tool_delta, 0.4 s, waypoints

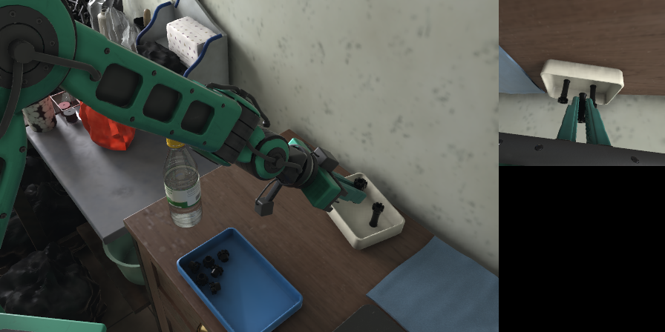R 200 651 596, 68 67 31, -42 0 91, 13. Camera 720, 0 70 72, 100 0 0

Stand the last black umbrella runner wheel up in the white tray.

R509501509500500500487
